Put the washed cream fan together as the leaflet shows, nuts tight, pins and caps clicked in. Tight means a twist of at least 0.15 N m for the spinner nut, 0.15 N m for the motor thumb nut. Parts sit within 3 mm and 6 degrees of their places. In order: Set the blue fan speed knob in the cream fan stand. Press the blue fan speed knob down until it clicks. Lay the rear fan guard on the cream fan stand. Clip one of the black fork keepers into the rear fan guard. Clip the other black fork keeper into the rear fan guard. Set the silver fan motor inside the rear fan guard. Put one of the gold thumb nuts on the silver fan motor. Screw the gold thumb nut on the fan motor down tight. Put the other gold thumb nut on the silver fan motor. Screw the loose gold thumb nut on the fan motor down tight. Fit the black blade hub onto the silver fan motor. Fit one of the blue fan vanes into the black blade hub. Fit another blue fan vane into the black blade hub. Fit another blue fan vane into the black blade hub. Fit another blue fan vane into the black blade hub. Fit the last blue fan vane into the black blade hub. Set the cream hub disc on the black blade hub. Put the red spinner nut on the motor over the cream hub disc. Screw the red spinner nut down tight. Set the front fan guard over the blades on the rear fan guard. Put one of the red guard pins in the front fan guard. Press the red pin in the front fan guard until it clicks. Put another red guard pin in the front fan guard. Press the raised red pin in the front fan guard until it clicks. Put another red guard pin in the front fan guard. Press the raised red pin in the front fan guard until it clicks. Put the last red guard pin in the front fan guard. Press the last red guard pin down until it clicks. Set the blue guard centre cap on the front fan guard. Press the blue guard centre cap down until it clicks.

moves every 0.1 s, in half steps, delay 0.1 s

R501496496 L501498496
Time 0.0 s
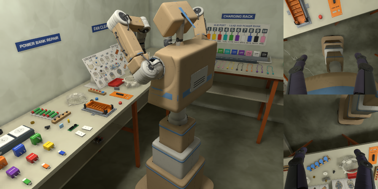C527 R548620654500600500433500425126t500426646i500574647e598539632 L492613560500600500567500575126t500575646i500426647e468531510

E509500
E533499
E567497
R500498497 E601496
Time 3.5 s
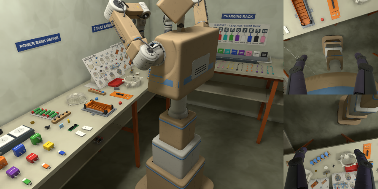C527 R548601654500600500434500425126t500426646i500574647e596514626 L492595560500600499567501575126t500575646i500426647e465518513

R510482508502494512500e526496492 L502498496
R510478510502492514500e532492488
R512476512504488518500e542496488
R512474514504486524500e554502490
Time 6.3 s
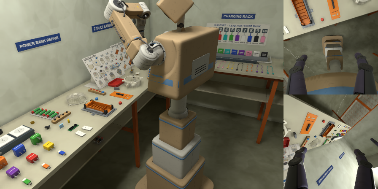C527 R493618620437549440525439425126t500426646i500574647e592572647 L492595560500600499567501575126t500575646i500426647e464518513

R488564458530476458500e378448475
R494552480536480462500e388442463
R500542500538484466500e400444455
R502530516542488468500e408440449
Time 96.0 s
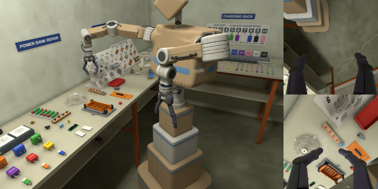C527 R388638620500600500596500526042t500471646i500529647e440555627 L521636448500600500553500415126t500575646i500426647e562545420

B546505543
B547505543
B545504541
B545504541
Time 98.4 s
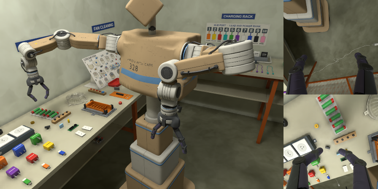C527 R335639519500600500582500558042t500471646i500529647e381555544 L519636405500600500579500439126t500575646i500426647e567545392

R524560463500516500500
R529574458500520502500
R531582454500522502500
R529578456498522502500
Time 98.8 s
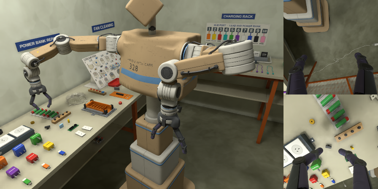C527 R339653512500600501588500547042t500471646i500529647e381562541 L519636405500600500579500439126t500575646i500426647e567545392

R524562465498518500500
R520546473498514500500
R513520485
R506504496
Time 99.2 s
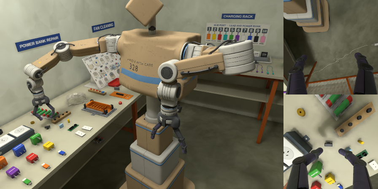C527 R343666505500600500593500536042t500471646i500529647e382571535 L519636405500600500579500439126t500575646i500426647e567545392

hold
hold
R504496502
R504500500
R498514498
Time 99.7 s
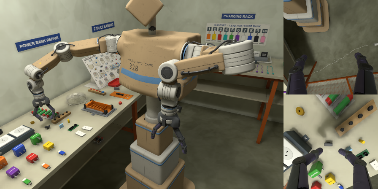C527 R343666504500600500593500536042t500471646i500529647e382571535 L519636405500600500579500439126t500575646i500426647e567545392

R494530494
R496542494
R498546496
R500542498
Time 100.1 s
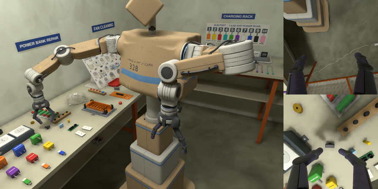C527 R342672503500600500593500536042t500471646i500529647e383576530 L519636405500600500579500439126t500575646i500426647e567545392

R502532500
R504516500
hold
R504496502
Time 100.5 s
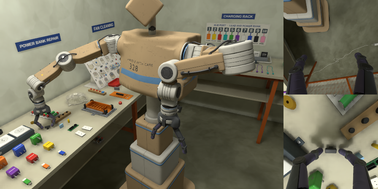C527 R341679503500600500593500537042t500471646i500529647e386583525 L519636405500600500579500439126t500575646i500426647e567545392

Rt500505500i500494500
Rt500503499i500495499
Rt500513496i500481494
R506496502t500504500i500495500
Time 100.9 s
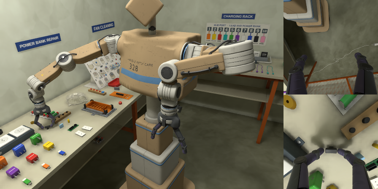C527 R341680503500600500593500537034t500474645i500525646e386583525 L519636405500600500579500439126t500575646i500426647e567545392

Rt500499501i500501501
Rt500509498i500486496
Rt500521491i500468485
Rt500530486i500458476
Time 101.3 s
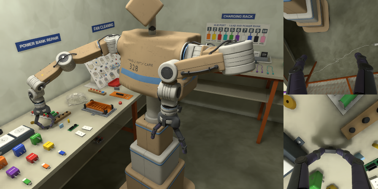C527 R341680503500600500593500536029t500476645i500522646e386583525 L519636405500600500579500439126t500575646i500426647e567545392

Rt500528486i500460477
Rt500530486i500459476
hold
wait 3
R506492502
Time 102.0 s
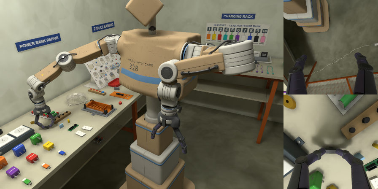C527 R341680503500600500593500536025t500478644i500520645e386583525 L519636405500600500579500439126t500575646i500426647e567545392

R506480502
R506466502
R504460502
R506462504
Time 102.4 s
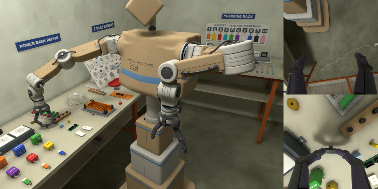C527 R341676503500600500593500536025t500478644i500520645e385580527 L519636405500600500579500439126t500575646i500426647e567545392

R506476502
hold
hold
hold
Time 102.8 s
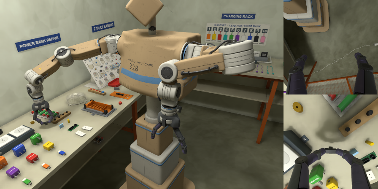C527 R341672503500600500593500536025t500478644i500520645e384577529 L519636405500600500579500439126t500575646i500426647e567545392

R512470501500494500500
R520440499500488500500
R526410496500484500500
R532394494500480500500
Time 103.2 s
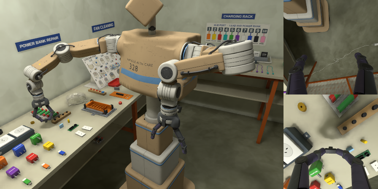C527 R343665502500600500591500541025t500478644i500520645e382572533 L519636405500600500579500439126t500575646i500426647e567545392

R535384492500476498500
R532390494502478498500e503430512
R528406494502482498500e506438498
R522430495502486498500e508452496
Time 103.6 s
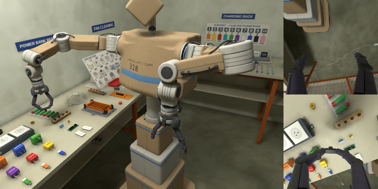C527 R349643500499600500584501555025t500478644i500520645e381558541 L519636405500600500579500439126t500575646i500426647e567545392

R512462499e504480492
Re503494490
hold
hold
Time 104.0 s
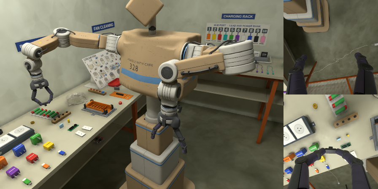C527 R351636500500600500581500559025t500478644i500520645e382552542 L519636405500600500579500439126t500575646i500426647e567545392

R504496500
hold
B498500498
B490500490
B478500479
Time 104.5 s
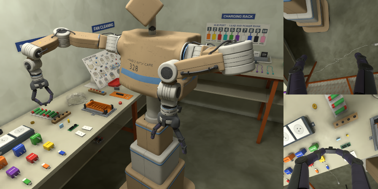C527 R351636500500600500581500559025t500478644i500520645e382552542 L519636405500600500579500439126t500575646i500426647e567545393

B466500467
B457500457
R506496506 B448500448
B439501441
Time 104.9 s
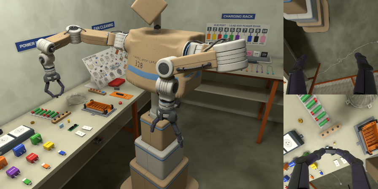C527 R360636529500600500587500550025t500478644i500520645e393552564 L518636417500600500572500431126t500575646i500426647e565545398

B434502436
B431502432
B431502432
B431502433
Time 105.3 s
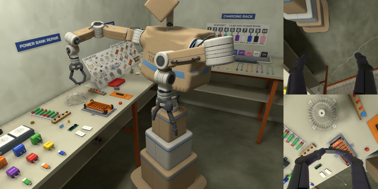C527 R385636578500600500594500533025t500478644i500520645e422552603 L519636438500600500558500419126t500575646i500426647e561545410

B435502436
B442501443
B448500449
B458500459
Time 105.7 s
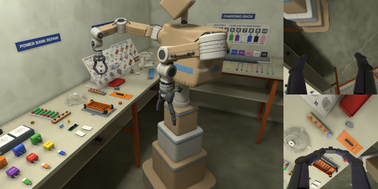C527 R416636619500600500599500516025t500478644i500520645e458552638 L523636458500600500543500410126t500575646i500426647e560545423

B468500469
B480500481
B492499491
B498495493
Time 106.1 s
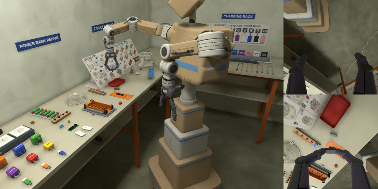C527 R431636635500600500600500508025t500478644i500520645e479552653 L526636466500600500536500407126t500575646i500426647e560545430

B500486488
B499476479
B498468470
B496459462
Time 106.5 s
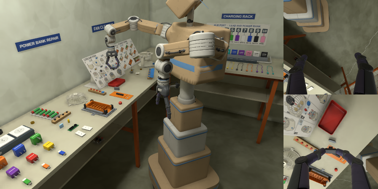C527 R433636647500600501600500503025t500478644i500520645e481552662 L519636474500600500531500405126t500575646i500426647e554545436

B495450454
B494444448
B493441444
B493438442
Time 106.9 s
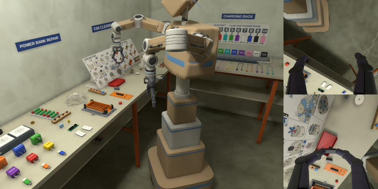C527 R442636687500600500599500490025t500478644i500520645e491552693 L504636504500600500518500402126t500575646i500426647e534545459

B492435439
B492434438
B492436440
B493440444
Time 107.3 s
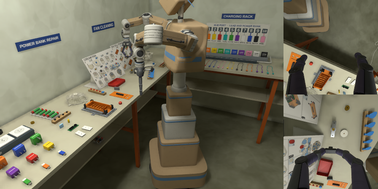C527 R460636734500600500596500473025t500478644i500520645e509552731 L490636543500600500501500400126t500575646i500426647e512545493

B493444447
B495452454
B496457460
B497466469
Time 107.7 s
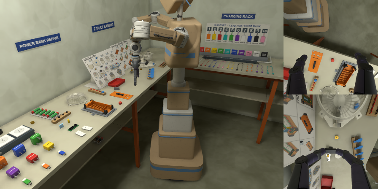C527 R479636767500600500592500460025t500478644i500520645e531552761 L484636573500600500488500401126t500575646i500426647e498545525

B497475478
B498486487
hold
hold
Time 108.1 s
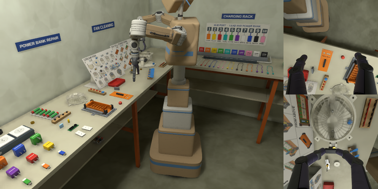C527 R492636784500600500589500454025t500478644i500520645e542552774 L482636590500600500481500402126t500575646i500426647e493545541

hold
hold
hold
hold
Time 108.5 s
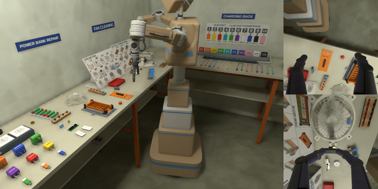C527 R491636783500600500589500454025t500478644i500520645e542552774 L482636590500600500481500402126t500575646i500426647e493545542

hold
hold
R506516490500494500500
R510538483500490500500
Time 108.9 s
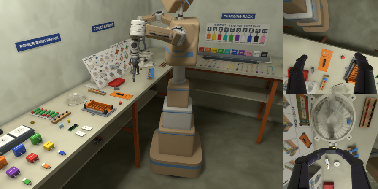C527 R491636783500600500589500454025t500478644i500520645e542552774 L482636590500600500481500402126t500575646i500426647e493545542

R513548482500488500500
R511540485502490501500
R506522490501494503500
R504506493
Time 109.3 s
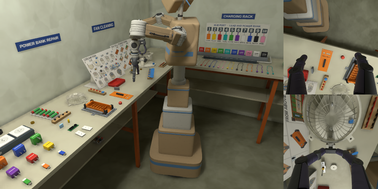C527 R493645780501600500592500461025t500478644i500520645e543556775 L482636590500600500481500402126t500575646i500426647e493545541

hold
R501496498500500500500
hold
hold
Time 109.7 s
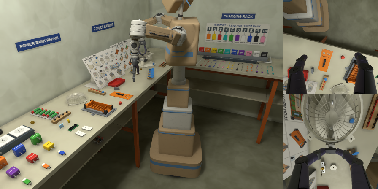C527 R493646780500600500592500462025t500478644i500520645e543557775 L482636590500600500481500402126t500575646i500426647e493545541

R504496498
hold
R504500498
R501506498
R501506498
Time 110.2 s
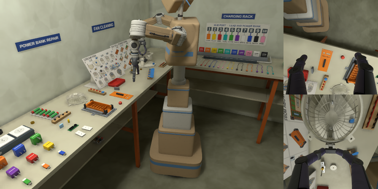C527 R493646780500600500592500462025t500478644i500520645e543557775 L482636590500600500481500402126t500575646i500426647e493545541

R501502498
hold
hold
hold
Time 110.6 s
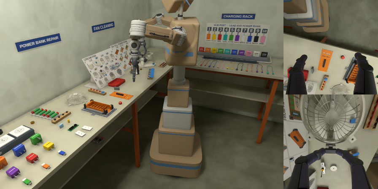C527 R493648780500600500592500462025t500478644i500520645e543557775 L482636590500600500481500402126t500575646i500426647e493545541

hold
hold
R503498499
hold
R503496499
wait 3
R502498497
hold
R502500497
hold
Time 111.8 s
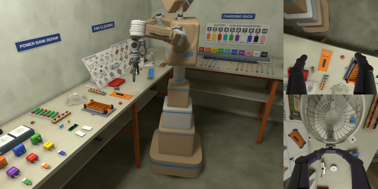C527 R493648780500600500592500462025t500478644i500520645e543558775 L482636590500600500481500402126t500575646i500426647e493545541

R503500499
R503502499
R504504498
R502504497
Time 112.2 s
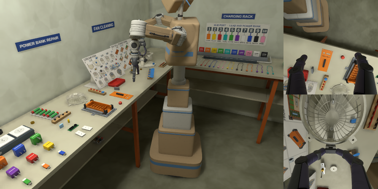C527 R493649780500600500592500462025t500478644i500520645e543558775 L482636590500600500481500402126t500575646i500426647e493545541

R502504497
R501506498
R503506499
R504504498
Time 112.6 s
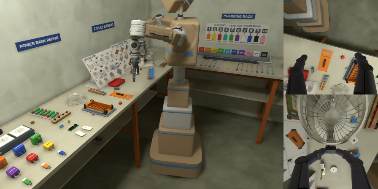C527 R493650780500600500592500462025t500478644i500520645e542559775 L482636590500600500481500402126t500575646i500426647e493545541

R504502498
hold
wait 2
R501502498i500458475
R501508498
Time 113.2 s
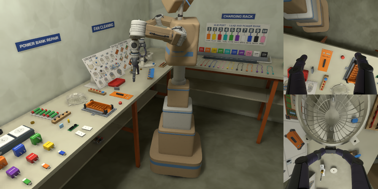C527 R493651780500600500592500462025t500479644i500520645e542559775 L482636590500600500481500402126t500575646i500426647e493545541

R503510499
R503510499
R503510499
R503512499
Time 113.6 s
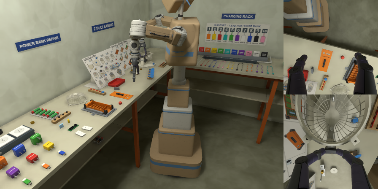C527 R493652780500600500592500462025t500479644i500520645e542560775 L482636589500600500481500402126t500575646i500426647e493545542

hold
R503512499
hold
hold
R503512499
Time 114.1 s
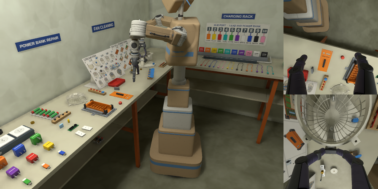C527 R493652780500600500592500462025t500479644i500520645e542560775 L482636589500600500481500402126t500575646i500426647e492545542

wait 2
R503500499t500515495i500476491
R504502500t500501500i500499500
R504502500t500498500i500502500
R504496498t500499500i500499500
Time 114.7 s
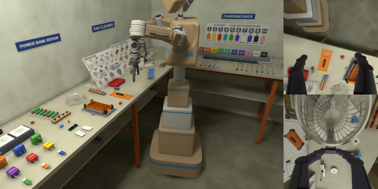C527 R493652780500600500592500462027t500478645i500522645e542560775 L482636590500600500481500402126t500575646i500426647e492545542

R501476494i500499500
R495458485
R477470456
R458496425500498500500i500501500
